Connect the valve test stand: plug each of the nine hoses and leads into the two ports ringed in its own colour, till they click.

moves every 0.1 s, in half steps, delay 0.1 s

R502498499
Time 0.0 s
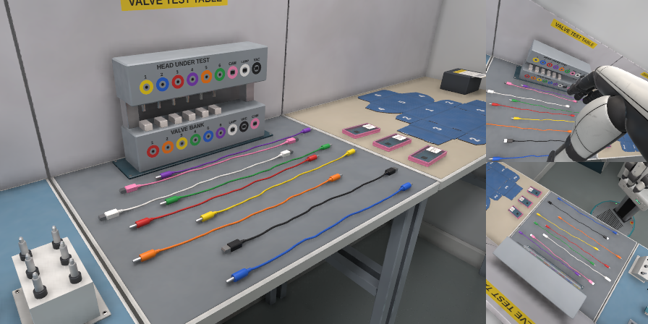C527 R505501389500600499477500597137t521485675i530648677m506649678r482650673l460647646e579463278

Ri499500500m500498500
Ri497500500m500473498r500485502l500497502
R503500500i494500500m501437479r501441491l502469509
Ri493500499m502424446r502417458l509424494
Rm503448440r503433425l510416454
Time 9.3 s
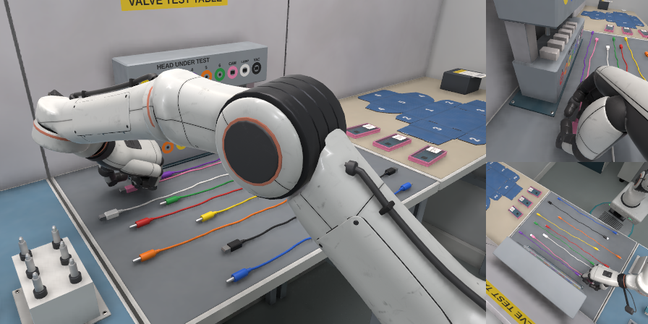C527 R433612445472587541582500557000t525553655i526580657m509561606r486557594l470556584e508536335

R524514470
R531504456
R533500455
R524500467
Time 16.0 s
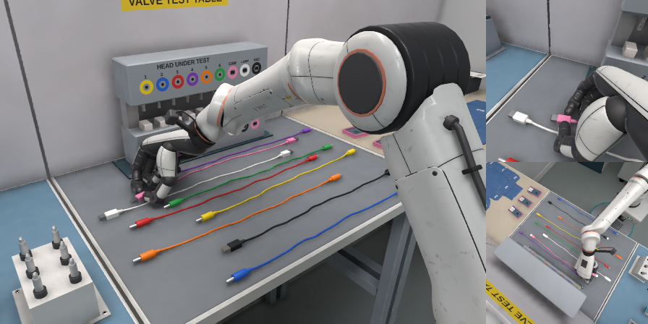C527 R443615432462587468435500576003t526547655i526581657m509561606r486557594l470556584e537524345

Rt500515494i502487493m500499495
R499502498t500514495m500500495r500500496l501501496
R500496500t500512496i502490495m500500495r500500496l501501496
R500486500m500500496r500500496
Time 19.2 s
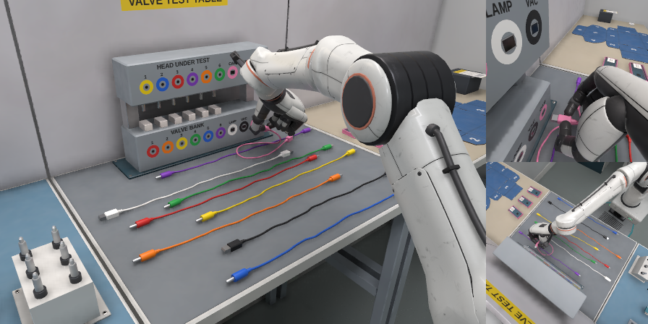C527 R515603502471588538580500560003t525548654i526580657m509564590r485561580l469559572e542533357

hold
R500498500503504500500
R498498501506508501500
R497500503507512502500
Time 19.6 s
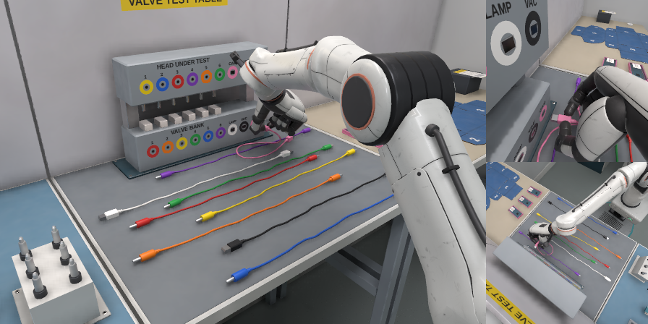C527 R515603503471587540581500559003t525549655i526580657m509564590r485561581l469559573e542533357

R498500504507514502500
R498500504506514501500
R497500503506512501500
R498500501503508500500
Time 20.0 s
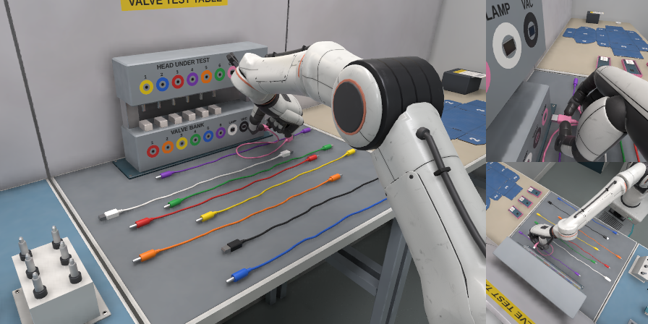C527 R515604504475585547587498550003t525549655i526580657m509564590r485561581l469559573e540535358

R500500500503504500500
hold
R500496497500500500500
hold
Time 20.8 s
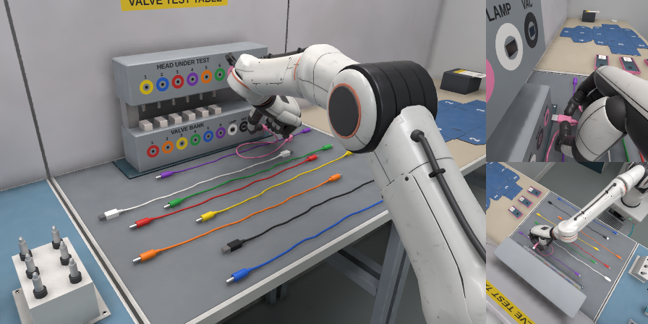C527 R514604505475584548588499548003t525549655i526580657m509564590r485561581l469559573e539537358

R497498503500498503500i501496498
R497500503
R497498505
R495498507
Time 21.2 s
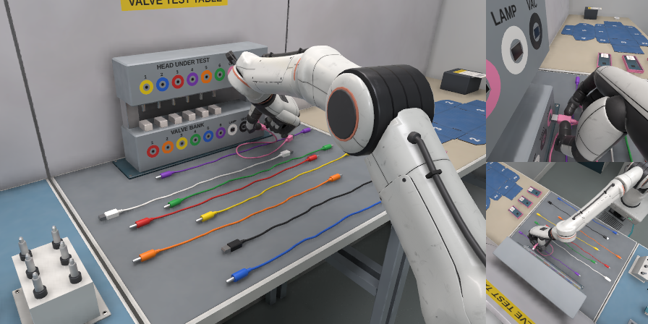C527 R513604506473584547587501548003t525549655i526580657m509564590r485561581l469559573e539538360

R497496505
hold
R498498501i501495498
Rt501506497i501494497r500501499
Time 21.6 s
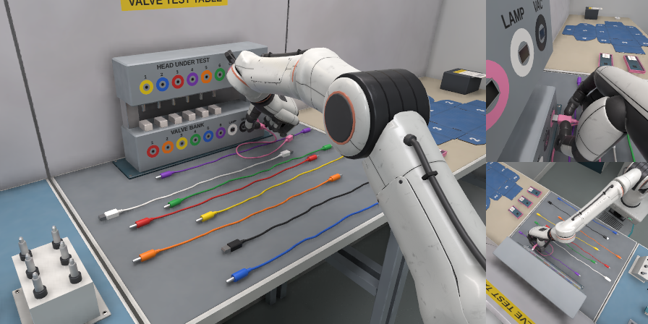C527 R512604507473584547588501548003t525549655i526580657m509564590r485561581l469559573e538539361

Rt501507497i501493497m500500499
R499498498t501509497i501491496m500499500
R499498498500502500500t502515494i502486493m500500501r500499501
R498498501t503520490i504481489m500500501r500499500
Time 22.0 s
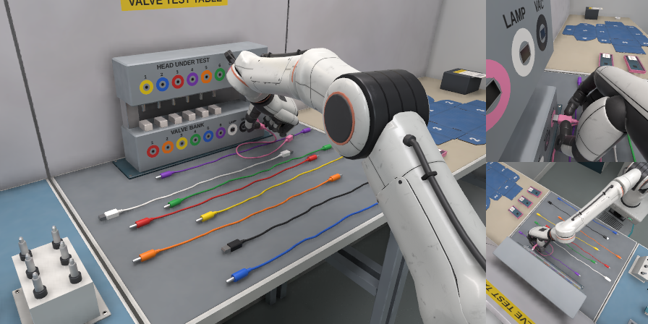C527 R512604507473584547588501548002t524549654i526580657m509563590r486561580l469559573e538540361

R497498503m500501500r500500499
R495498504m500500499
R495498504
R497498505m500500499
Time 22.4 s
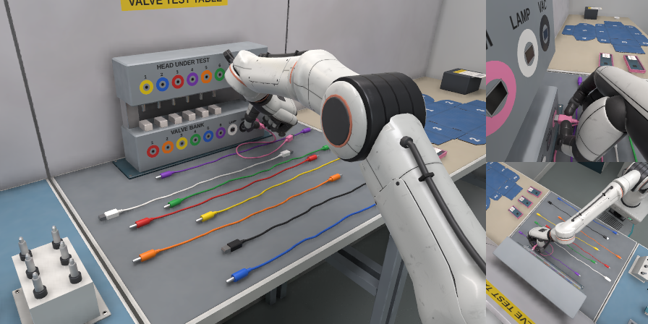C527 R511604508473584547588501548001t524550654i526580657m509564590r486561580l469559573e538541361

hold
hold
R498498501
R498498501500502500500
hold
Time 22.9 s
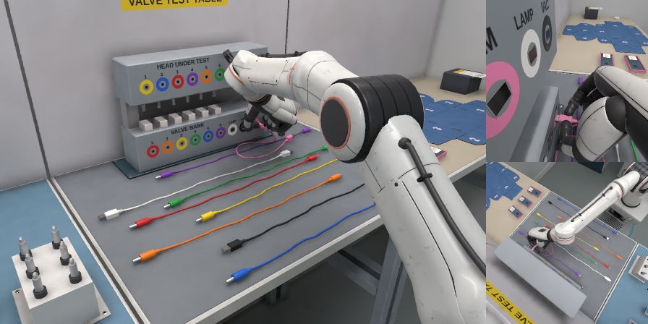C527 R511604508473584547588501548001t524550654i526580657m509564589r486561580l469559573e538541362

hold
R500500500t503515493i503485492
Rt501505498i501495498
R500500497t500499500i500501500
hold
R502500496500498497500t500498500i500502500
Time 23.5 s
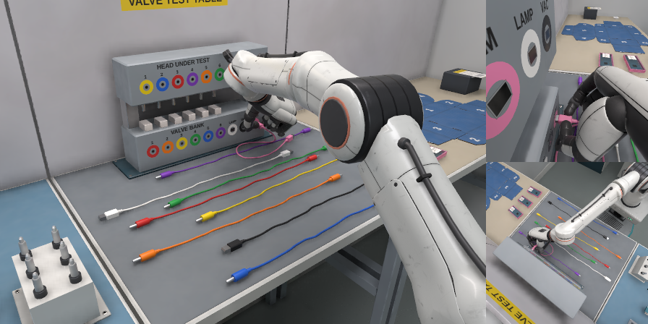C527 R511604508474584547588501547003t524549654i526581657m509564589r486561580l469559573e538541362

R505498493503496495500
R509496485507490489500
R511496478509484482500t500504500i500496499m500498517r500496514l501496512
R511498475510482481500t500507500i500494499
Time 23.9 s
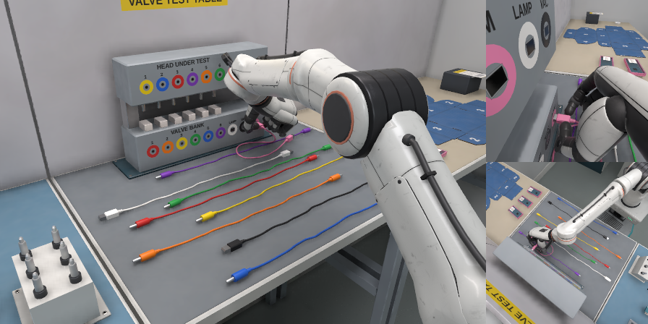C527 R512604507476584548586496551005t524547654i526583657m509564589r486561580l469559573e538538359

R509500480509484485500
R505498488506492492500i501495500
Rt501502498i501496498m499500500l501500500
R500496500500500500500t502511494i502488493m500500496r500501496l501501497
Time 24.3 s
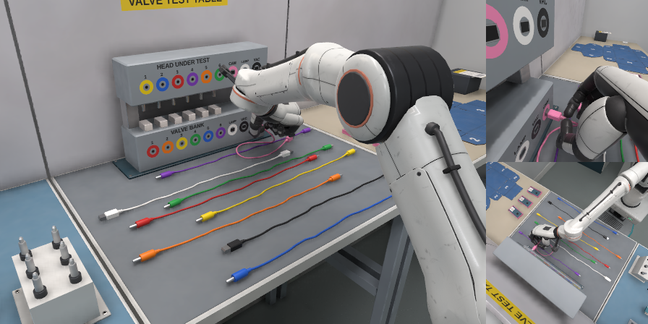C527 R514604503480583551579483559000t524553654i526577657m509562605r486557594l469555585e540531354

R497496503t502511495i502489494m500499495r500500496l501501496
R494496505i502491495m500500495r500500496
R488496507i502490495m500500496r500500496l500501497
R485496510t502510496m500500496r500501496l500501497
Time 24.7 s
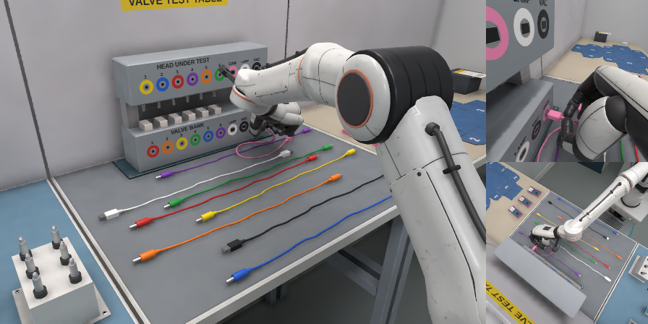C527 R514603504480583551579483559000t524555653i527576656m509561601r486557590l470556581e540532354

R483496511t502511496i502489494m500501496l500501497
R486494511t503511495i502488493r500501497
R488492507t504512495i503487492m500501498r500501498l500500498
R488490505
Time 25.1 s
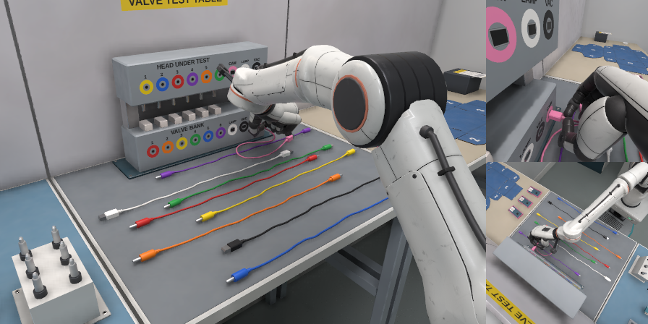C527 R513603505480584551580483558000t522556653i526576657m509562596r486558586l469558577e539534356

Rt504512494i503485491m500500499r500501499
hold
Rt503514493i501484490m500500499r500501499l501501499
R487490506m500500499
R493494501t502508496i500489493m500500502r500499501l501500502
R502498496t501497500i498501497m500499507r500497505l500500504
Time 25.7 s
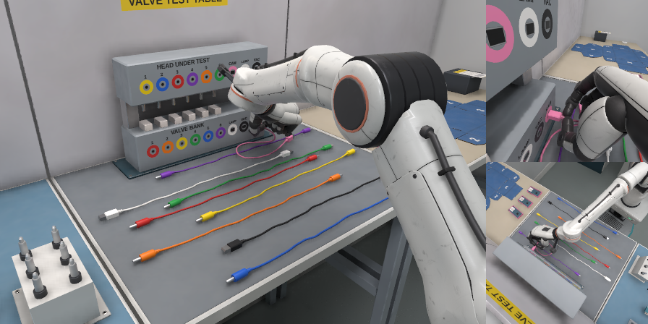C527 R514604505480584551580484558000t524556653i529577657m509563594r486560583l470558575e539534356

R505500493t501489502i498510499m499499510r500499504l501498507
R507498489t501488503i498512501m500498506r500500503l500498506
R508490488t500491502i498510502m500500503r500500503
R511480485t500497500i499504501m500501502l500500502
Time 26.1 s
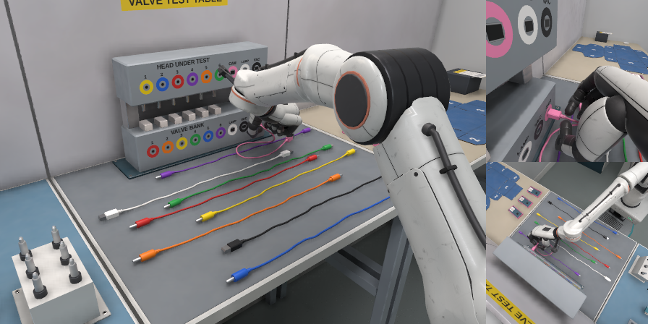C527 R514604504479583551579483559005t524548655i526585656m509561603r486558588l470556582e540532355

R516468479i500501500r499500503l501500502
R523458471i500499500r499500503
R531450459m500500501r500500503
R534450446497496500500
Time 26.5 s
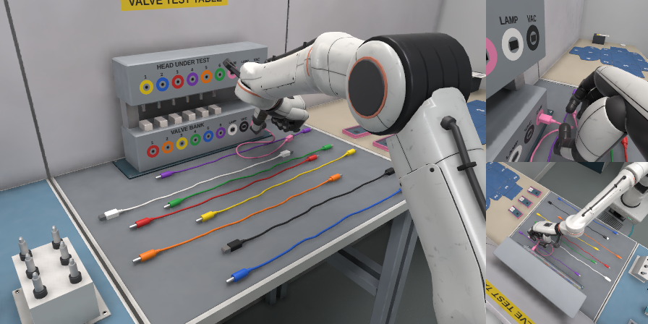C527 R518598500480583552579483559010t524544655i525589657m509562605r486557592l470556585e542526350

R526460432488482502500
R513472422480466504500
R500482422478460502500
R492490424477462501500
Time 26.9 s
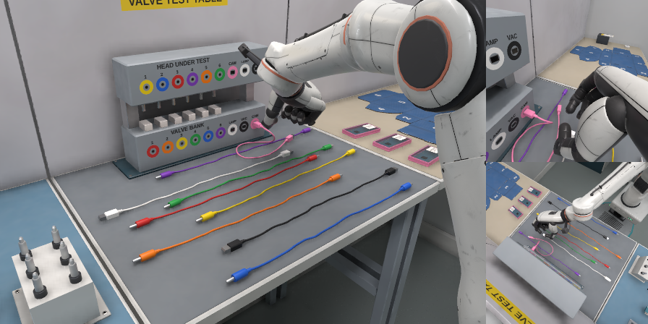C527 R522590485472586542571488570010t524544655i525589657m509561605r486557594l470556585e550515336

R486498423477462501500
R485500422479460499500
R483504413480456498500
R479508403480452498500
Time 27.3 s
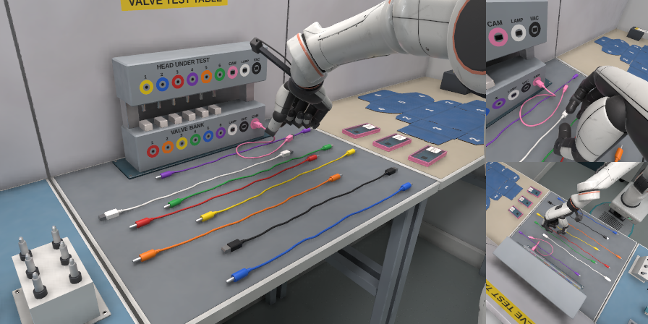C527 R519589467464591520548500588010t524544655i525589657m509561605r486557594l470556585e555510325

R477512394483450498500
R476514390489446499500
R477518387493446501500
R478520391497446505500
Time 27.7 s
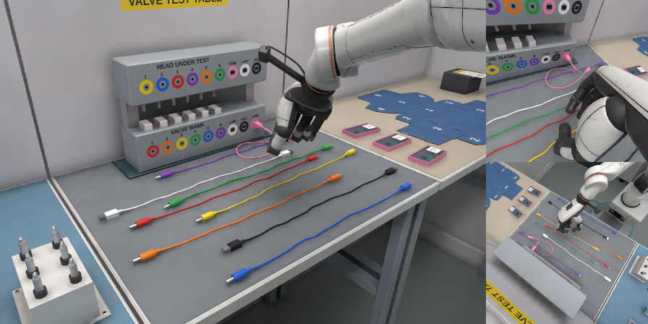C527 R514592444464593496512509599010t524544655i525589657m509561605r486557594l470556585e559506314

R479522393499448508500
R483522400500452513500
R484526405500452516500
R484532405502452519500
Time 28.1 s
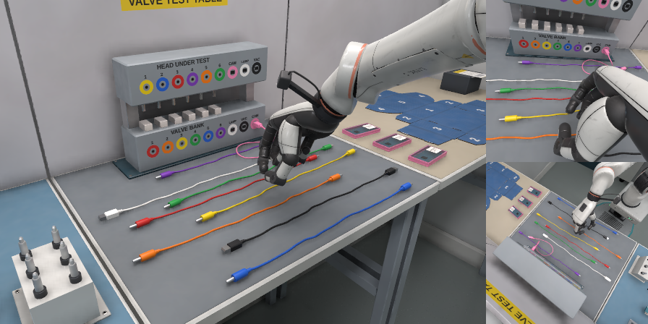C527 R510597420463592483474507596010t524544655i525589657m509561605r486557594l470556585e561504303

R483534413502456519500
R485534435499464514500
R487526459496474511500
R492516481
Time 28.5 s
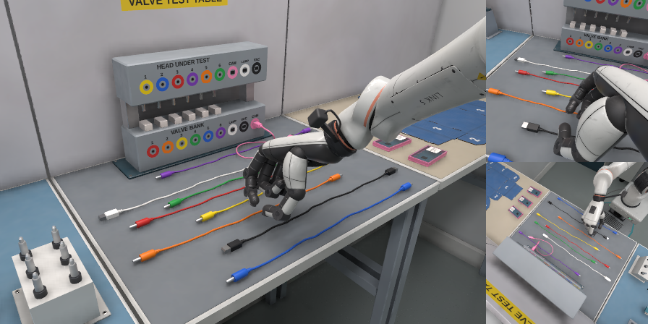C527 R506604401461588474445500583010t524544655i525589657m509561605r486557594l470556585e562504301

R498506494497496503500
hold
hold
R487506487
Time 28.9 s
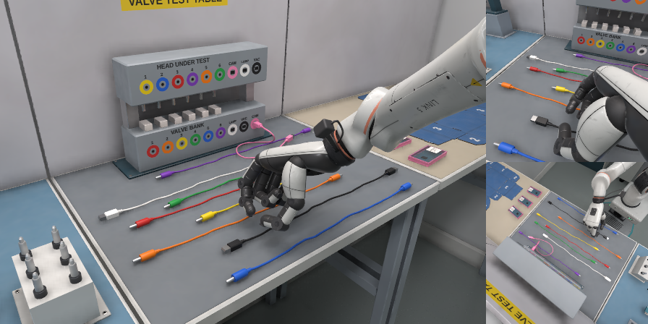C527 R505606399460587470440500580010t524544655i525589657m509561605r486557594l470556585e562504303

R472514476500498500500
R463520468
R462524469500498500500t500503500i500497500
R474530478t500505500i501495500
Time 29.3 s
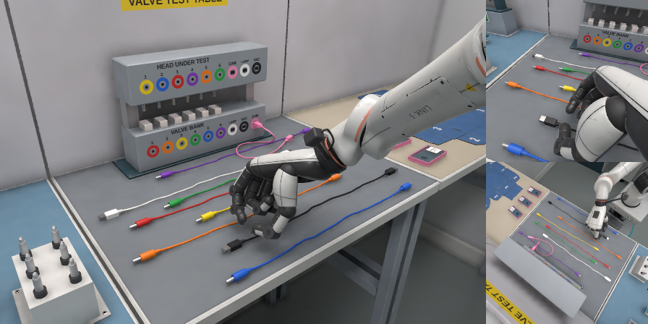C527 R500609394460587470439500580010t524544655i525589657m509561605r486557594l470556585e562504302

R490530490i501494500
R499520496t500503500i501494500
Rt500503500i500494500
R502500499t500500499i500497498l500500499
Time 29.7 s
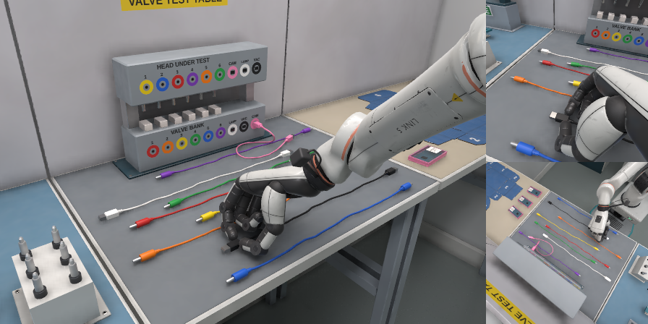C527 R496615391460586469439500579002t524549655i526583657m509562605r486557594l470556585e561504303

Rt501506496i501493495m500500496r500500497l500500497
Rt502512493i503488492m500499495r500500496l501500496
Rt502513494i503488493m500500495r500500496l501501496
Ri502487494m500500495r500500496l501501496
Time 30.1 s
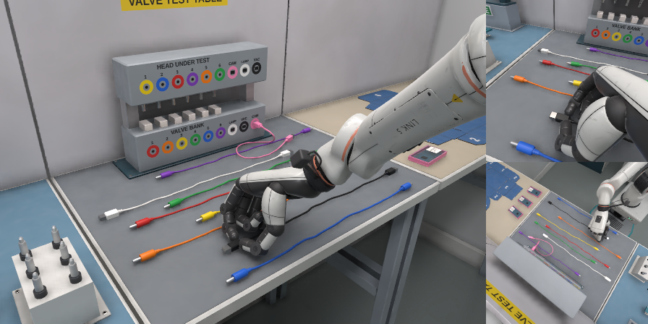C527 R496615391460586469439500579000t525550653i526581656m509561602r486557591l470556582e561504303

R500494500t501511496i501488495m500500495r500500496l501501496
R500488500t501510496i501489495m500500496r500501496
R502482499t501509496i502490495m500500496r500501496l500501497
R502476499i502491495m500500496r499501496l500500497
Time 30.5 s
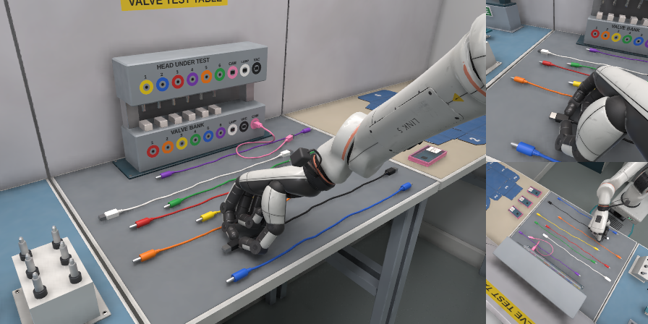C527 R496614391460586469439500579000t524550654i526581657m509561596r486557586l470557578e561504303

R500468500t501508497m500501496r499501496l500501497
R502458506502502499500m500501497r499501497l500501497
R507452528501514494500m500502498r500502498l500501498
R515452553500528490500
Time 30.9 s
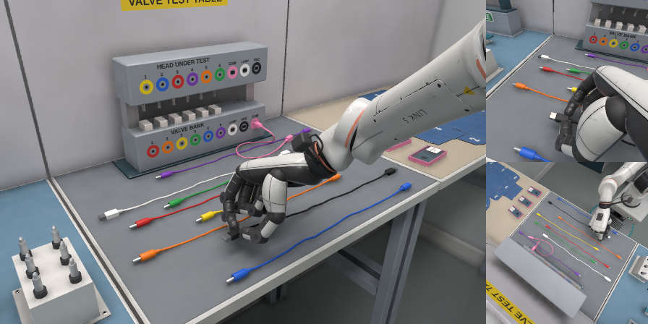C527 R496607392460587470440500580000t524550654i526581657m509562591r486559581l469559574e562503299

R519462580499538486500i501492496m500501499r500502499
R523470597497544484500r499502499
R524478607497546484500
R524482607499546486500
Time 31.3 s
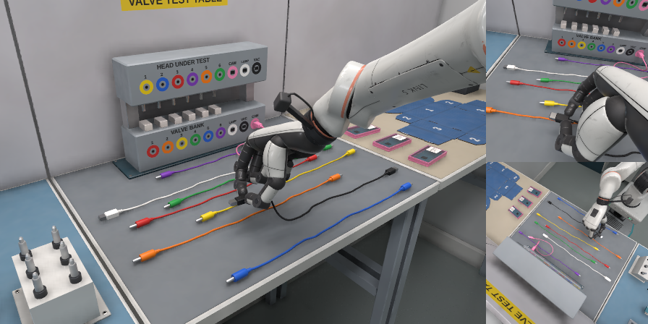C527 R500599408462590478464507593001t524550654i526581657m509564589r486561580l469559573e562503299

R522488609500548487500
R522492612500548490500
R520496613499550493500
R521498617502552496500
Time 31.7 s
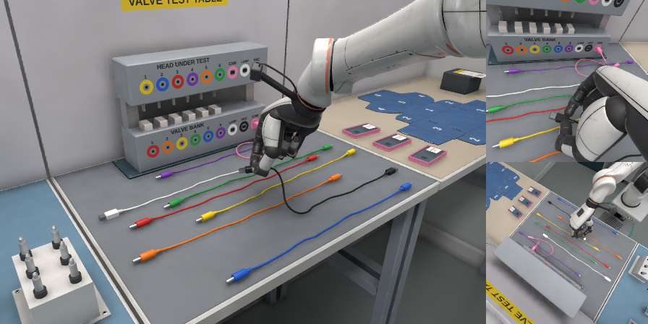C527 R505596433464593488499512599001t524550654i526581657m509564589r485561580l469559573e558505311

R519502617507554499500
R516508617510554502500
R513512614513554503500
R509514609515554503500
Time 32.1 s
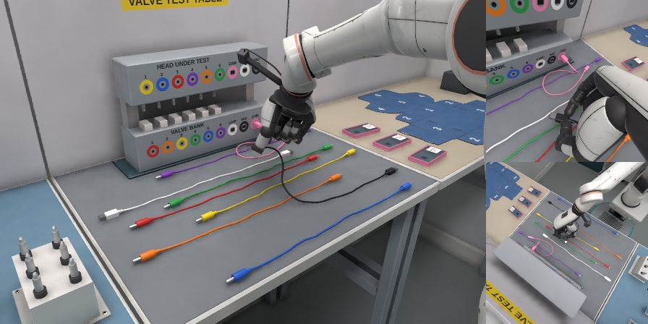C527 R509597460462593504538511592001t524550654i526581657m509564589r485561580l469559573e553511328

R503516604521552503500
R495518598523550502500
R488518583518542500500
R483516564514530499500
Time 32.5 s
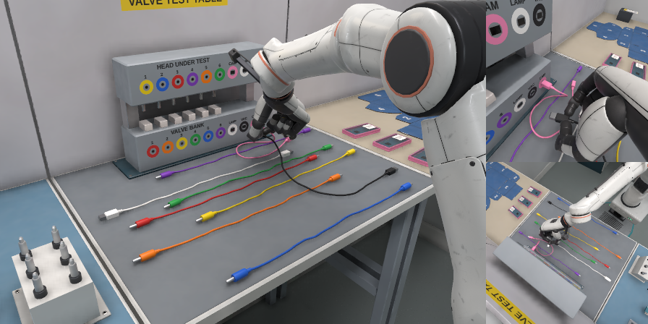C527 R511600484466589529570504571001t524550654i526581657m509564589r485561580l469559573e546521343

R485510538509518498500
R488504520
R494502508
R497502503
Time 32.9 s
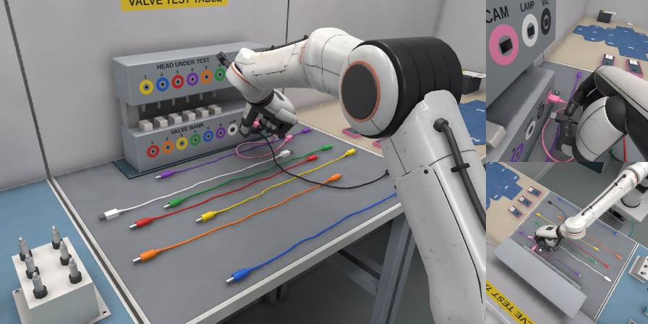C527 R508602495471588539580499560001t524550654i526581657m509564589r485561580l469559573e540529352

R498500501
hold
hold
R497500503501504502500
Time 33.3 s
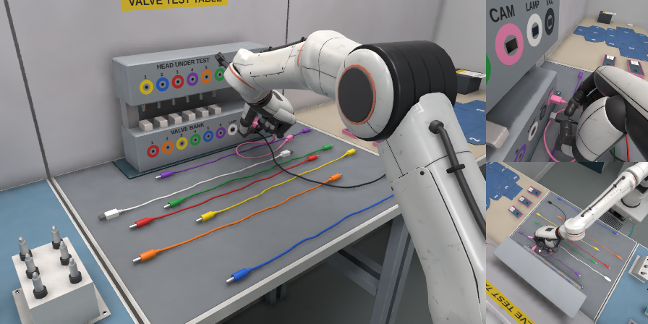C527 R507602496472588539580499560001t524550654i526581657m509564589r485561580l469559573e540530352

R494500508501508502500
R492500509
R492498509502504499500
R495498509
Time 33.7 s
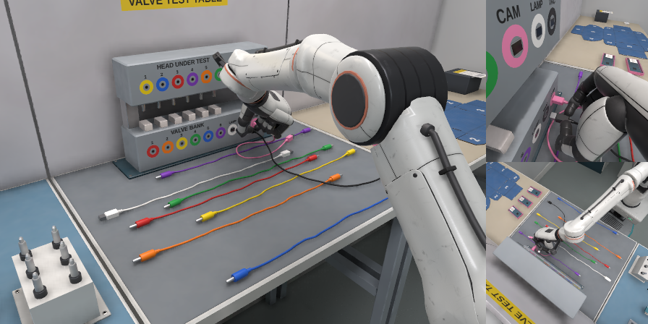C527 R506603497473587540582499557001t524550654i526581657m509564589r485561580l469559573e538532354

R497498505
R497498505
R497498505
R497498503
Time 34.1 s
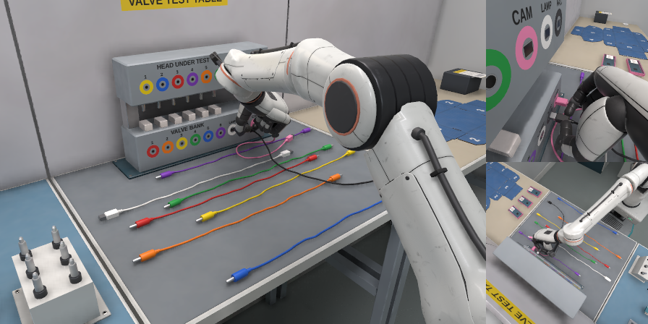C527 R505603499474587541583498556001t524550654i526581657m509564589r485561580l469559573e537535356

hold
hold
hold
R500498500500502500500t502512495i503487493m500500501
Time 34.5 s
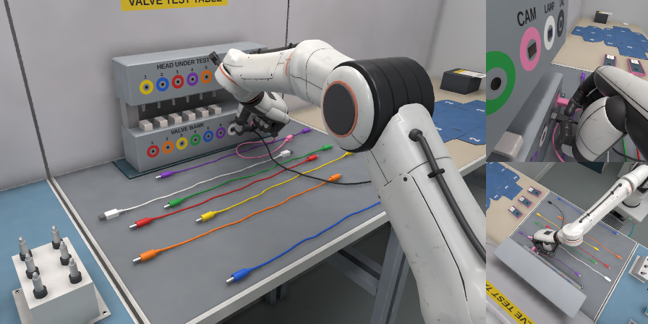C527 R504603500473587541583498556001t524550654i526581657m509564589r485561580l469559573e537535356

R498498501500506500500t503518492i504482489
R496498501500508500500
R494498502500506500500t503519491i504480488m500500499
R495498504
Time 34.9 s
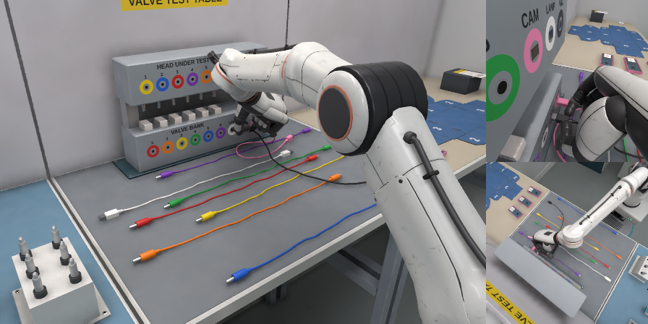C527 R504603500475587542585499553001t524550654i526581657m509564590r485561580l469559573e536537357

R495498507501502502500
hold
hold
hold
R499498498t502510496i502489495
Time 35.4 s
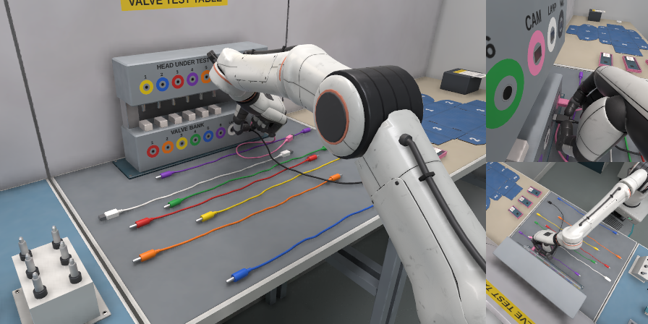C527 R504603501475587543586499551001t523550654i526581657m509564589r485561580l469559573e535538358

R500498497t501500500i500499500
Rt500499500i500501500
Rt500498500i500502500
R502500496500498497500
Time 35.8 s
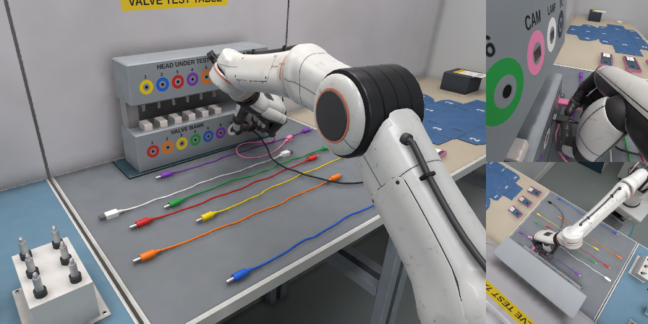C527 R504603501475587543586499551003t523549654i525582657m509564589r485561580l469559573e535538358

R505500493503496495500
R508502488509492492500
R512502483514490489500t501504500i500496499m499498517r500496514l501496512
R510504481514488489500t501506501i500494500
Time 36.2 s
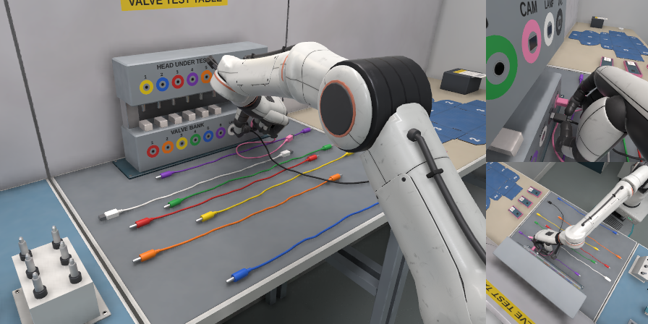C527 R505603499478586546583492555004t523548654i526583657m509563590r485561580l469559573e536535356

R507504484512490490500i501495500m500500512l501498509
R505502491509494495500t501504501i501494500m500501503r500500503
Rt500504500
R500496500500500500500t500504499i500499499
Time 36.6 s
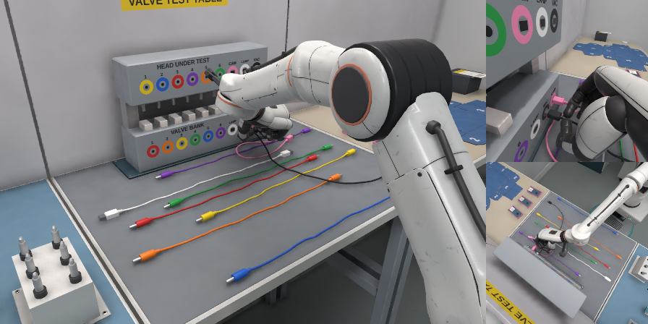C527 R507604497479583552579483559000t524554655i526577658m509562605r486557594l470555585e537529351

R497494503t501504497i501495497
R492496506t502512493i503486492m500500497r500500496l500501497
R491498508t503520489i504478487m500499495l501500496
R486498509t504523487i504477485r500500496l501501496
